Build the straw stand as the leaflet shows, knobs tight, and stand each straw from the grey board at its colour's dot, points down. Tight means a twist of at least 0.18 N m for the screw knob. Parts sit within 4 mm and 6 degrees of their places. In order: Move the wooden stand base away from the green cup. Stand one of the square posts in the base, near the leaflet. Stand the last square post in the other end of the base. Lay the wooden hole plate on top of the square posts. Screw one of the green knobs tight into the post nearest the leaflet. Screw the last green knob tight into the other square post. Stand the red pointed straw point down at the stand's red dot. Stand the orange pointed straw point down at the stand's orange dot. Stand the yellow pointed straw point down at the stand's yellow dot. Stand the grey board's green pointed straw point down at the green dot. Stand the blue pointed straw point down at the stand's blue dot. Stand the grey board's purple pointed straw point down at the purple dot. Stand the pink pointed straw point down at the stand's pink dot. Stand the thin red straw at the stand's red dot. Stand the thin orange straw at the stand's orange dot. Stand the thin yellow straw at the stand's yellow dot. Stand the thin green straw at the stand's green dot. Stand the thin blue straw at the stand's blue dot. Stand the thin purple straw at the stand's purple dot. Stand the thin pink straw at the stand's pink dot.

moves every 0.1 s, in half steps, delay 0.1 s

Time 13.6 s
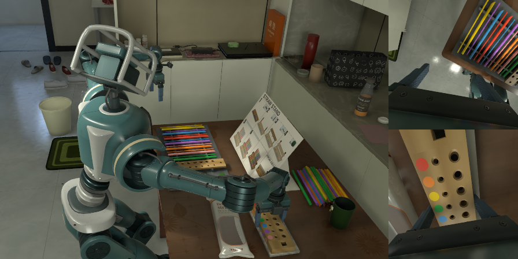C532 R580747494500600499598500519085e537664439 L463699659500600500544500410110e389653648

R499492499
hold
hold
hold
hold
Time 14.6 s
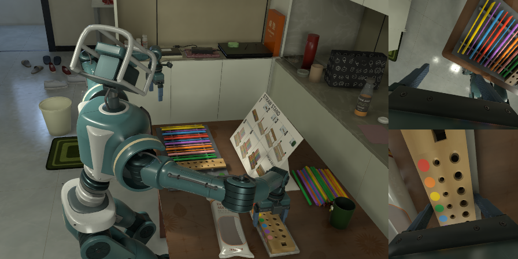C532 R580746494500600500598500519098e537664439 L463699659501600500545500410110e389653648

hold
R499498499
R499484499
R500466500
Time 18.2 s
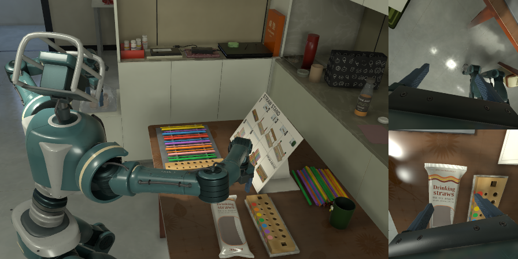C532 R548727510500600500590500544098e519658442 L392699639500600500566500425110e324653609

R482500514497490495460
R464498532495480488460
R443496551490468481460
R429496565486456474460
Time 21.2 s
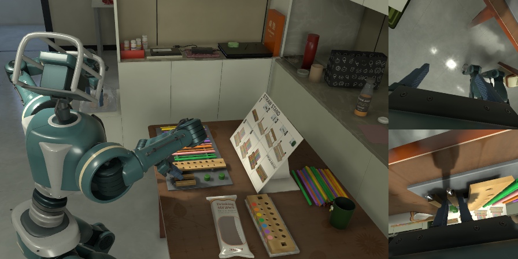C532 R497744558570570513482500598024e505661511 L392699639500600500566500425110e323653609

hold
R500500500
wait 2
R500500500500500500476
hold
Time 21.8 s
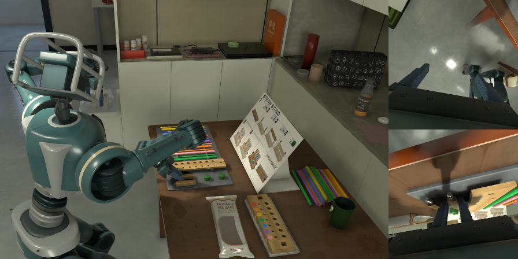C532 R497746558570570513482500598024e505662512 L392699639500600500566500425110e323653609

hold
hold
R500490500
R501470499
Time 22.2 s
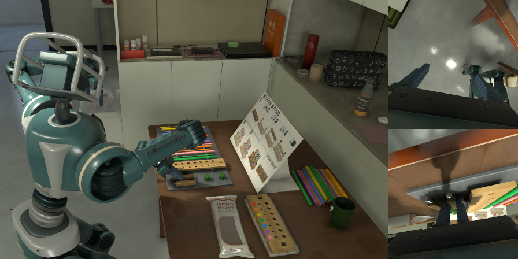C532 R497746558570570513482500598015e505662511 L392699639500600500566500425110e323653609

R512452495491490498500
R529442488477476496500
R544440480463464494500
R555442474454454491500e508428449
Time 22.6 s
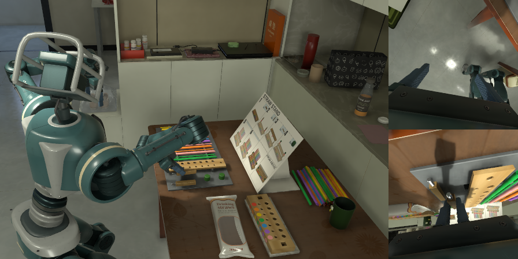C532 R502735556570570513470512595015e508650504 L392699639500600500566500425110e323653609

R562450472451450492500e507432444
R562456472450450490500e519460434
R562464472449448492500e531492426
R565474472447448490500e534510426
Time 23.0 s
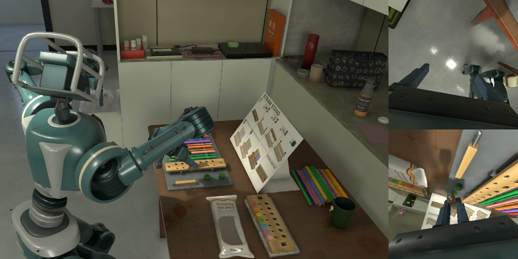C532 R515724550570570513441546566015e512641490 L392699639500600500566500425110e323653609

R565482472448448489500e534524426
R563492471450448490500e528530429
R563498471448446489500e523528432
R562500472448448489500e516522440
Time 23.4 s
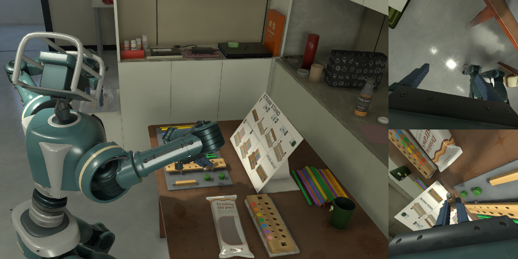C532 R529721544570570513428568516015e518647474 L392699639500600500566500425110e323653609

R562500472450448490500e511520446
R562500472449448492500e509522444
R563500471447448490500e507520447
R563500471448448489500e504520450
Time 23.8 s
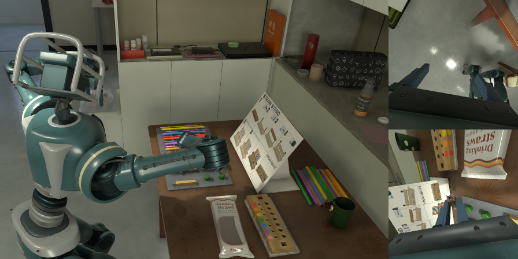C532 R541721539570570513436570468015e520650465 L392699639500600500566500425110e323653609

R562500472450448490500e502516456
R562500472449448492500e501516460
R563500471447448490500e501520460
R562500472447448490500e500516467
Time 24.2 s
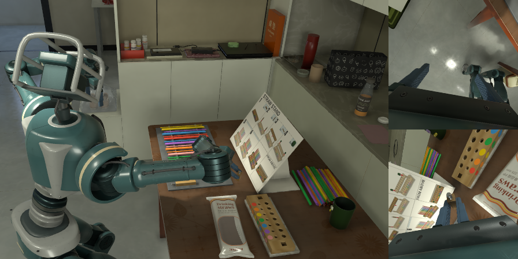C532 R555721532570571513462552423015e521654455 L392699639500600500566500425110e323653609

R559500472450448490500e497508473
R558498474453452490500e497508476
R551500476458458493500e498506485
R541506481466466494500e499510489
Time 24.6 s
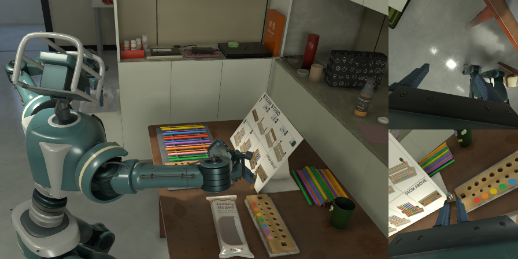C532 R569721527570570513499519402015e520657449 L392699639500600500566500425110e323653609

R528510487476476494500e501516493
R514518494489488498500e501512496
R504518498496496499500e501508501
hold
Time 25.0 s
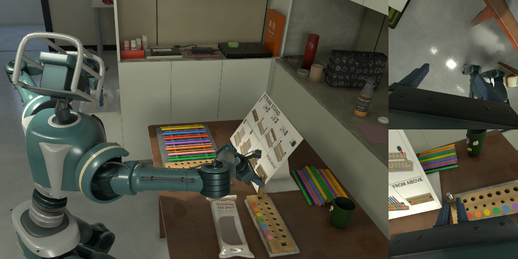C532 R575723524570571513518501402015e520659447 L392699639500600500566500425110e323653609

R500502500
hold
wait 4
R499504501499498501500
R500508503
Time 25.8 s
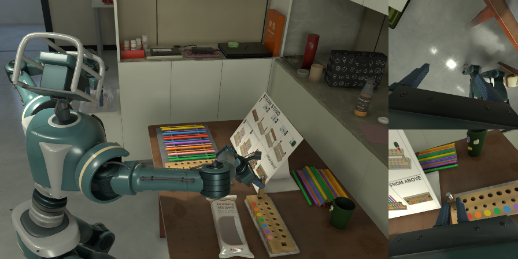C532 R575725524570570513518500402015e520660447 L392699639500600500566500425110e323653609

R502510504
R502510504
R500510503
R500510500
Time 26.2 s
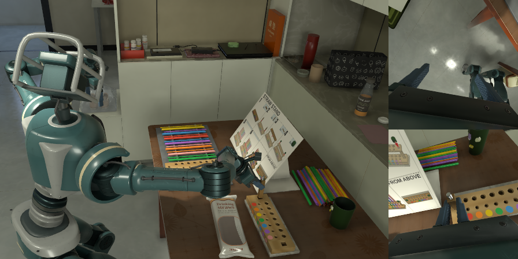C532 R576727524569571513519499402015e521661449 L392699639500600500566500425110e323653609

R500510500
R500512500
R500512500500498503500
R499512499
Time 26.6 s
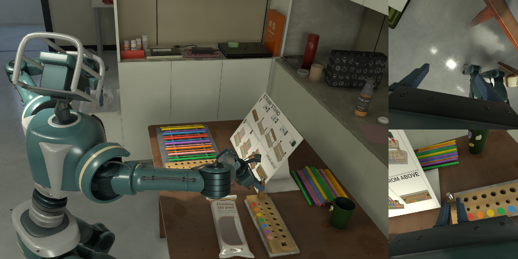C532 R576729524570570513519500402015e521661449 L392699639500600500566500425110e323653609

R499510499
R497512500
R497514500
R497514500
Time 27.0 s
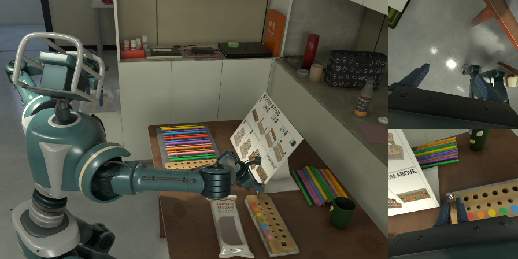C532 R576731524569571514520500402015e521662449 L392699639500600500566500425110e323653609

R497512500
R497510500
R497510500
hold
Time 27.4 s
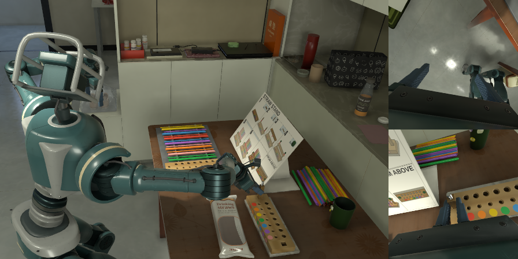C532 R576733524569571514519500402015e521663450 L392699639500600500566500425110e323653609

hold
R500502500500500500500
hold
hold
hold
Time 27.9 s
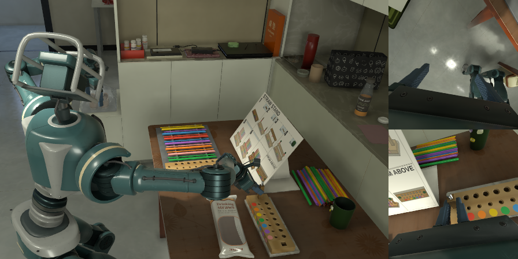C532 R576733524570570514519500402015e521663450 L392699639500600500566500425110e323653609

R500500500
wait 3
R500500500500500500515
R500500500500500500510
hold
hold
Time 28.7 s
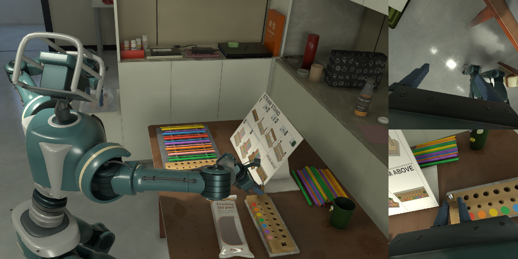C532 R576733524570570514519500402025e521663450 L392699639500600500566500425110e323653609

hold
hold
R481490497500500503500
R460480497504504504500
R439474505517520505500
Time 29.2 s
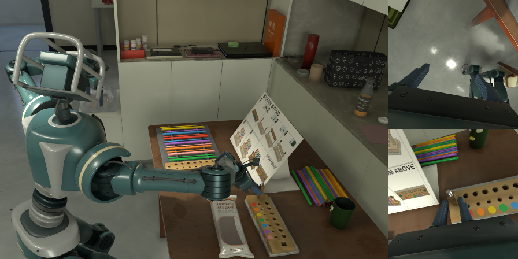C532 R571731524569571514518502402025e521662448 L392699639500600500566500425110e323653609

R427478513533536508500
R425488521543546509500
R429496523549552508500
R436500524550554510500
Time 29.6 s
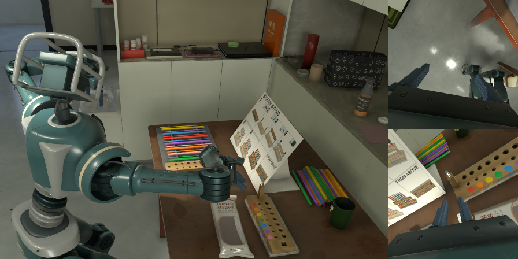C532 R557728527568572513491527404025e521663448 L392699639500600500566500425110e323653609

R440502522550554510500
R443502522550552510500e504514528
R446502522551552508500
R447502520551552508500
